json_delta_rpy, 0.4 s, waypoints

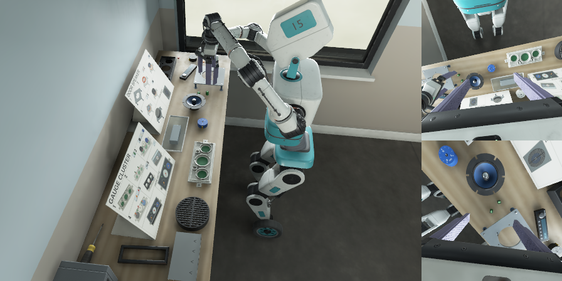R 499 -275 143, 1 0 -100, 75 -67 1, 128. L 441 1 369, 0 0 -100, 0 100 0, 128. Base. Camera 275 1172 1225, 9 -66 -75, -99 -16 3

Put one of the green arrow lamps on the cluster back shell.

{"right": {"position": {"x": 0.0, "y": 0.0, "z": -68.0}, "rotation": {"roll": 0.1, "pitch": 0.0, "yaw": 0.1}, "grip": 0.46}, "left": {"position": {"x": 0.6, "y": 0.0, "z": -0.3}}}
